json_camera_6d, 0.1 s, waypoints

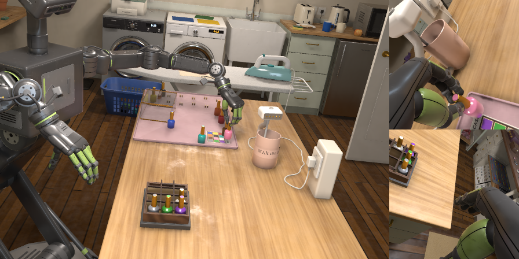R -308 105 1071, -10 91 41, 97 19 -18, 96, tips 15 -12 123, 21 106 124, 4 106 125, -13 107 122, -28 104 102. L 146 -30 1756, -6 93 37, -72 -29 63, 5, tips 15 -37 124, 24 -60 125, 6 -55 124, -10 -41 57, -21 -41 52. Base. Camera 1626, 11 -91 -41
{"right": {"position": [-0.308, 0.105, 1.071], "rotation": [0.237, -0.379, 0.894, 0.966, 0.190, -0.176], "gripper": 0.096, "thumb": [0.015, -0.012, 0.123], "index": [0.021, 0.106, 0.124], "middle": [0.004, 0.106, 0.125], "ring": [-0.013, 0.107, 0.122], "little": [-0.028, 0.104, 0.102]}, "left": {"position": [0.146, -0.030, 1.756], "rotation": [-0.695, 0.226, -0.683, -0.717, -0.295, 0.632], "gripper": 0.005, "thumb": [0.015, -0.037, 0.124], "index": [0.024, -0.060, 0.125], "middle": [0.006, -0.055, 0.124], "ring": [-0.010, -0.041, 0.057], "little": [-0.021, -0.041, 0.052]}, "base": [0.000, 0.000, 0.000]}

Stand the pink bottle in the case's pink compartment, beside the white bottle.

{"right": {"position": [-0.308, 0.105, 1.071], "rotation": [0.242, -0.375, 0.895, 0.965, 0.193, -0.180], "gripper": 0.096, "thumb": [0.015, -0.012, 0.123], "index": [0.021, 0.106, 0.124], "middle": [0.004, 0.106, 0.125], "ring": [-0.013, 0.107, 0.122], "little": [-0.028, 0.104, 0.102]}, "left": {"position": [0.140, -0.064, 1.710], "rotation": [-0.695, 0.229, -0.682, -0.718, -0.283, 0.636], "gripper": 0.000, "thumb": [0.017, -0.048, 0.120], "index": [0.022, -0.050, 0.121], "middle": [0.006, -0.053, 0.123], "ring": [-0.011, -0.042, 0.056], "little": [-0.021, -0.042, 0.050]}, "base": [0.000, 0.000, 0.000]}
